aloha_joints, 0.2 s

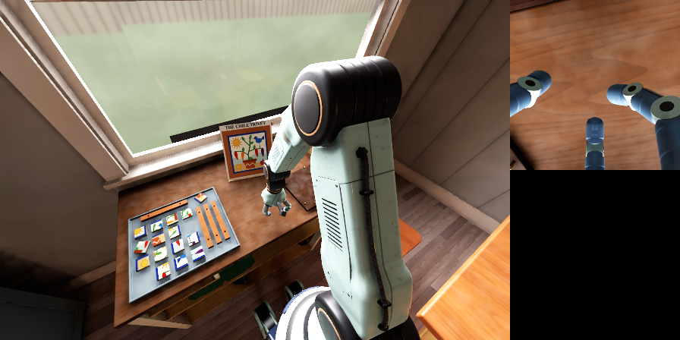R joints 11 22 126 2 24 -61, 355 -82 62, -1 -2 -100, 67 74 -2, 49, tips 0 -53 147, 20 10 147, -20 11 147. Torso joints 248. Base. Camera 45 172 717, 61 -33 -72, -48 -88 0
[0.200, 0.379, 2.193, 0.035, 0.421, -1.066, 0.35, 0.000, -0.053, 0.147, 0.020, 0.010, 0.147, -0.020, 0.011, 0.147, 0.248, 0.000, 0.000, 0.000]

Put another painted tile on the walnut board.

[0.044, 0.371, 2.208, 0.000, 0.410, -0.723, 0.35, 0.000, -0.053, 0.147, 0.021, 0.010, 0.147, -0.020, 0.011, 0.147, 0.248, 0.000, 0.000, 0.000]
